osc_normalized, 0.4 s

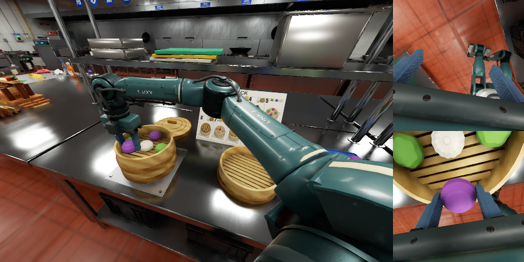R 546 -42 969, 0 0 -100, -76 -65 0, 54. L 372 403 1208, 0 0 -100, 0 -100 0, 110. Base. Head -32 34. Camera 105 -47 1283, 70 -44 -56, -53 -85 0

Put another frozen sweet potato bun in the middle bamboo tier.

[0.002, -0.006, -0.057, 0.000, 0.000, 0.000, 0.20, 0.000, 0.000, 0.000, 0.000, 0.000, 0.000, -1.00, 0.000, 0.000, 0.000, 0.000, 0.000]
